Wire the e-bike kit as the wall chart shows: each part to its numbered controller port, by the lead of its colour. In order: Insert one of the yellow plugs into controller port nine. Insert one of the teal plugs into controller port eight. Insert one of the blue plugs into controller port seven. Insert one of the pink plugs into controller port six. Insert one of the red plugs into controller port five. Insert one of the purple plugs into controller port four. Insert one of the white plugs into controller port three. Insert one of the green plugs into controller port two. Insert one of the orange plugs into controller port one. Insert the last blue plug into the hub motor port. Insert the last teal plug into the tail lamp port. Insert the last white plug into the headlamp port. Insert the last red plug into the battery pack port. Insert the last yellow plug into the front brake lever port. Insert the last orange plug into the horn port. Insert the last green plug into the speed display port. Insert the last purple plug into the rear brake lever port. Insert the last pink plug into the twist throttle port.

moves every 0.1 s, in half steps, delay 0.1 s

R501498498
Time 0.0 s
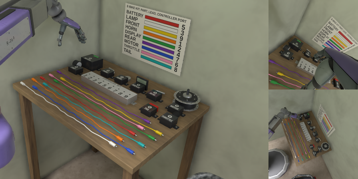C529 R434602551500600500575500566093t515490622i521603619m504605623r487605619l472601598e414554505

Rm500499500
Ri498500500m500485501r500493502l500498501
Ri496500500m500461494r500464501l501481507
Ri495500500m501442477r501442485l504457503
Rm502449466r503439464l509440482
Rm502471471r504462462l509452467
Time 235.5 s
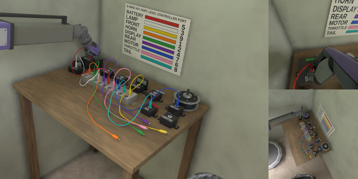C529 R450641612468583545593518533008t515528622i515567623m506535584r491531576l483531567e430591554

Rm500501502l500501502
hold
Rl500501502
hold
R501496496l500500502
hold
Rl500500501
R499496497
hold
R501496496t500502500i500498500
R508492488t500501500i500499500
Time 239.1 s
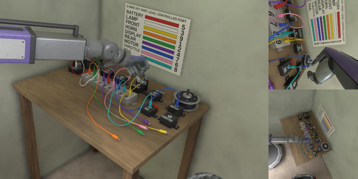C529 R525619495564575483537490592006t515530622i515565623m506536587r491532578l482532570e463576466

R558558397476478469500
R552558410478480470500
R548566417481484475500
R547578419487488481500
R540582433493492489500
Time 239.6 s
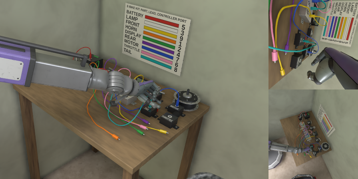C529 R540634471583554484519500598006t515530622i515565623m506536587r491532578l482532570e472594445

R526574458
R511552480
R501524492498500499500
hold
hold
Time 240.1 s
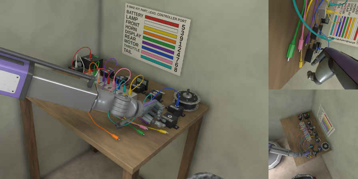C529 R545648463585550485517502599006t515530622i515565623m506536587r491532578l482532570e477609436

hold
R500500500
hold
R500512500
R500534500
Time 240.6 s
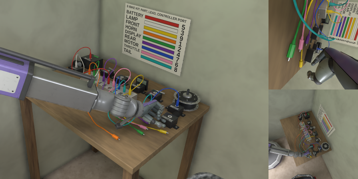C529 R545648463585550484517502599006t515530622i515565623m506536587r491532578l482532570e477609436

R499546502
R499544502
R498534499
R499522497
R499510497
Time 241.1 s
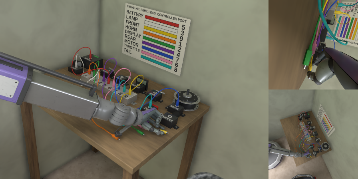C529 R545658463585550484517502599006t515530622i515565623m506536587r491532578l482532570e478618437

R498504499
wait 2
Rt501504500i501497500
Rt501505500i501495499
Rt501506500
Rt501505500i501497500
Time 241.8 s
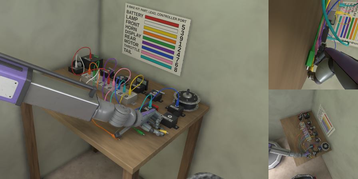C529 R545659463585550485517502599002t514533622i516564622m506536587r491532578l482532570e478619437

Rt501505500i500501500
Rt501505499i500501500
Rt501503500i500498500
Rt501504498i500496499
Rt502513495i502487497m500499497r500499496l501500498
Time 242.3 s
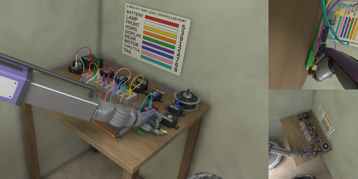C529 R545659463585550485517502599000t514537622i516564622m506536587r491532578l482532570e478619437

Rt504521490i504478493m500498496l501499496
Rt503522489i504476492m500498496r500499496l502499496
Rt503521490i504476492m501498496r500499496l502499496
Rm501498496r500499496l502500496
Ri504477492m500498496r500499496l501499496
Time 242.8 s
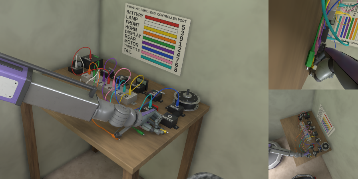C529 R545659463585550485517502599000t514540621i516562622m506535584r492530574l483531565e478619437

Rm500498496r500499496l501499496
R499498497t504524488i505473490m500498496r500499496l500500497
R498482499500502500500t504526486i505471488m500499496r500499496l500500498
R497464503503502503500t505528485i506470487m500499496r500499496l500500498
R496448513510506514500t503521490i504477492m500499496r500500496l500500498
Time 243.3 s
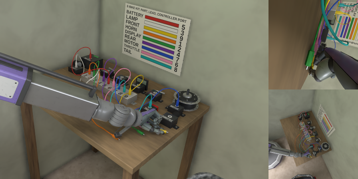C529 R545658463585550484517502598000t514539621i516561622m506534581r492529569l483530559e478618437

R494442517519512527500t502513495i501487496m501499496r500500496
R491442520524516537500t503513495i502488497m501499496r500500496l500501499
R489440528528520543500m500499496
R485440535529524547500m500499496
R483444541531524548500t503514494m500499496
